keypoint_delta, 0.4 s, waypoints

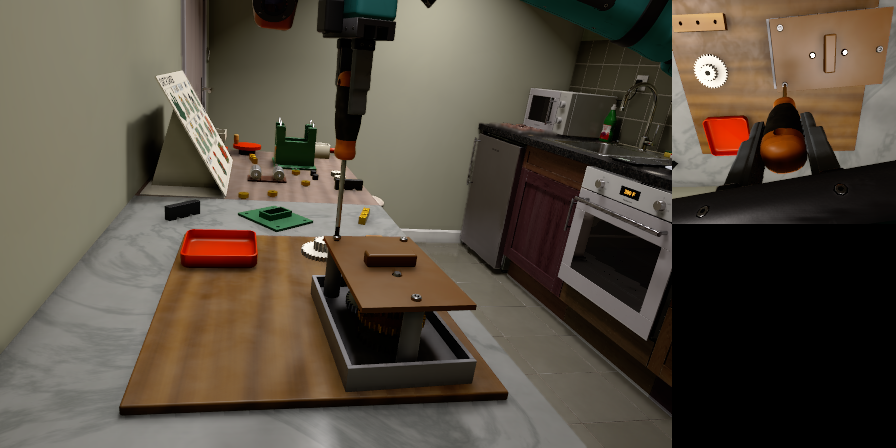R 22 44 604, 1 100 2, 35 1 -94, 33. Camera 334, 3 32 95, 100 -9 0

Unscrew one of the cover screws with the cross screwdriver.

R502502500472501458521500543
